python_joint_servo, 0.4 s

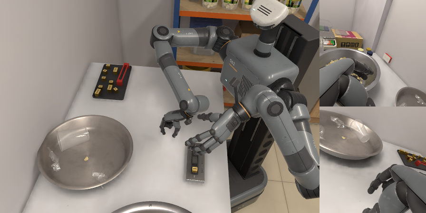R joints 93 39 -92 114 -118 94 -27, 445 -21 98, 16 17 -97, 61 -79 -4, 17, tips 17 23 124, 26 70 125, 6 44 75, -13 40 67. L joints 25 67 24 132 -115 95 -80, 479 221 417, 53 -57 -62, -70 -71 6, 96, tips 17 13 122, 29 -106 123, 6 -107 125, -18 -107 121. Torso joints 577. Base. Camera 815 662 1109, -29 -62 -73, -91 41 1
right.servo_j([1.620, 0.689, -1.612, 1.986, -2.055, 1.641, -0.473])
right.gripper.move(0.017)
right.move_thumb(0.017, 0.023, 0.124)
right.move_index(0.026, 0.070, 0.125)
right.move_middle(0.006, 0.044, 0.075)
right.move_ring(-0.013, 0.040, 0.067)
left.servo_j([0.431, 1.165, 0.416, 2.299, -2.015, 1.664, -1.390])
left.gripper.move(0.096)
left.move_thumb(0.017, 0.013, 0.122)
left.move_index(0.029, -0.106, 0.123)
left.move_middle(0.006, -0.107, 0.125)
left.move_ring(-0.018, -0.107, 0.121)
torso.move(0.577)
base.move(0.000, 0.000, 0.000)

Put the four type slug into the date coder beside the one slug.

right.servo_j([1.601, 1.021, -1.686, 2.122, -2.112, 1.528, -0.577])
right.gripper.move(0.018)
right.move_index(0.025, 0.070, 0.125)
right.move_middle(0.006, 0.043, 0.075)
left.servo_j([0.433, 1.166, 0.415, 2.299, -2.015, 1.665, -1.388])
